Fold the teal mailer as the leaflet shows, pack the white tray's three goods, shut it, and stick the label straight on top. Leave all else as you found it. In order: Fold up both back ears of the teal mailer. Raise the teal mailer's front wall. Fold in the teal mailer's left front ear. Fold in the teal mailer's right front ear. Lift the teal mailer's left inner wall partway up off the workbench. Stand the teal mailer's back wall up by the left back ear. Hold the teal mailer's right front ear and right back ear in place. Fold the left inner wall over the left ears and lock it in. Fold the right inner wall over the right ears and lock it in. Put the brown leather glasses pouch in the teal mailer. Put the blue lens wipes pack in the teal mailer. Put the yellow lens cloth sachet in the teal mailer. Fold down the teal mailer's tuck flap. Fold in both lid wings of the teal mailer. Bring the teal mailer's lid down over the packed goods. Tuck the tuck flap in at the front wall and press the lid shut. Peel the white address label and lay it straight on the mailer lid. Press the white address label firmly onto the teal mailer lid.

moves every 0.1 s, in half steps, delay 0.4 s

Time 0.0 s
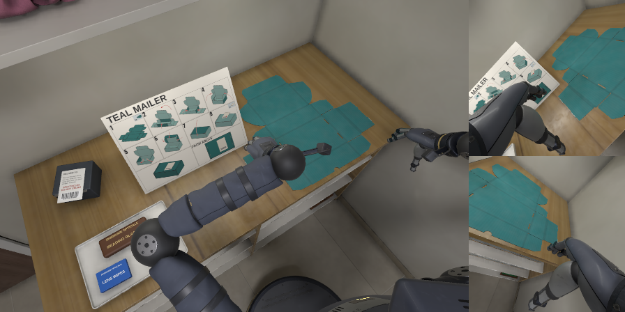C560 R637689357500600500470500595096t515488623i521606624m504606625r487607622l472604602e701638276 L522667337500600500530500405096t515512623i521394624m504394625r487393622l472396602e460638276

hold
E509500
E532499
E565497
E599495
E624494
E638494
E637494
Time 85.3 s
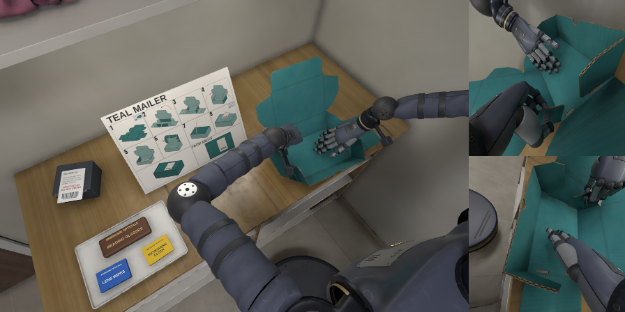C560 R603713377527596504404527496030t555604575i527643597m508654601r482645598l460622585e675621351 L544704375484592535410501457000t517462606i519448608m507455563r490458556l478458551e475638297

L494532506
L491534510
hold
Li505520484r500499500
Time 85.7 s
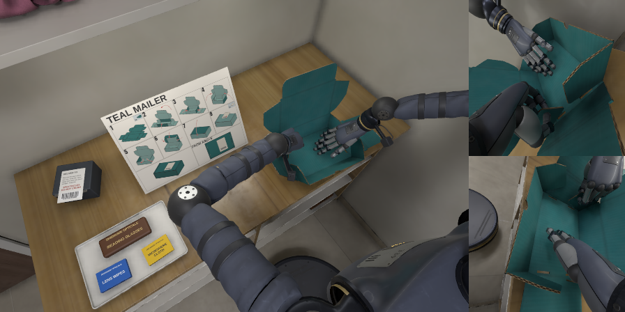C560 R603713377527596504404527496030t555604575i527643597m504654601r482645598l460622585e675621351 L546707373485592535409501458000t518462606i519449608m507454562r490458556l478458551e475640296

hold
Rm499471523
L489528509
Rm500471523 L492530504496496500500
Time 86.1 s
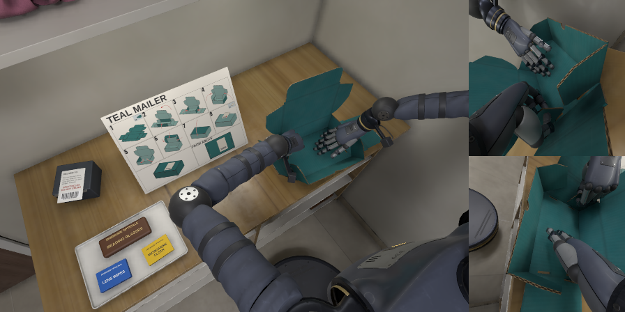C560 R603713377527596504404528496030t555604575i527643597m502654601r482645598l460622585e675621351 L546708372484592536409501458000t518463606i519449608m507454561r490457556l478458551e476641296

L494532498496492500500
L494532492494490500500
Rm500471523 L496530492494490500500
L496526496
L496522498496496500500
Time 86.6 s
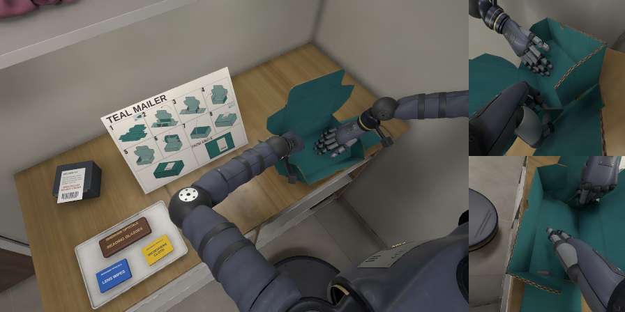C560 R603713377527596504404527496030t555604575i527643597m503654601r482645598l460622585e675621351 L546709371484592535410501456000t518463606i519449608m507454560r490457556l478458551e475642296

hold
hold
R520490501495498486500m497471523
R526450503494492496500
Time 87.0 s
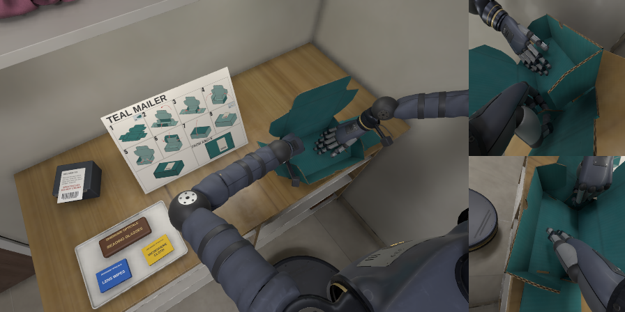C560 R603713378527596504404527496030t555604575i527643597m505654601r482645598l460622585e675621351 L546710370482592534412500452000t516463606i519449608m507454560r490457556l478458551e475644295

R524434507496490506500m499479514
R518438509497490514500m501511492
R516464507497488522500m502521484
R514488507499486528500m502524481
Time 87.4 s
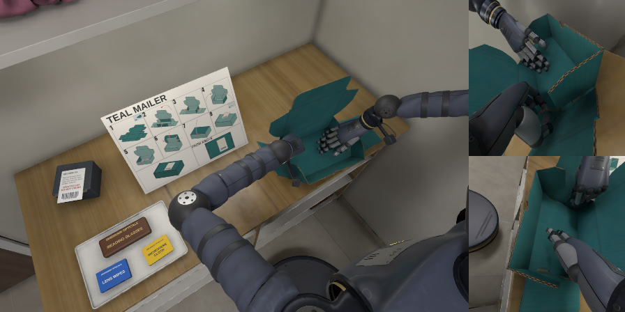C560 R605710377526597504404526494021t555604575i527643597m503637617r482645598l460622585e677621350 L546710370482592534413501452000t516463606i519449608m507454560r490457556l478458551e475645294

R514502507500488530500m501515487
R514506507502488530500m500508493
R514508507502488532500m500503497
R516510507502488532500
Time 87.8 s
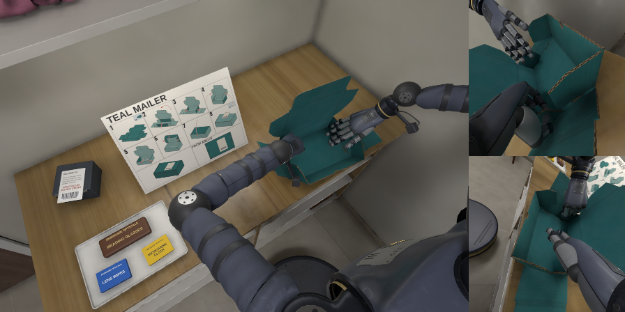C560 R608700378511599503402511485024t555604575i527643597m504642612r482645598l460622585e686619343 L546710370482592534413501451000t516463606i519449608m507454560r490457556l478458551e475645294

R518512507502488532500
R518514507502488532500
R516516507502486532500
R516516507502486532500
